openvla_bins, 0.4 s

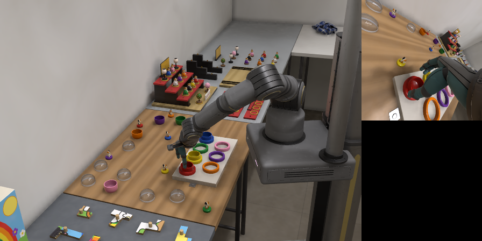R 5 148 1583, 4 88 47, -26 -44 86, 58, tips 13 3 105, 18 75 105, 3 74 105. Base. Camera 936, -3 -88 -46

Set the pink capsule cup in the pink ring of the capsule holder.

55 138 109 125 84 106 208 128 128 128 128 128 128 128 128 128 128 128 128
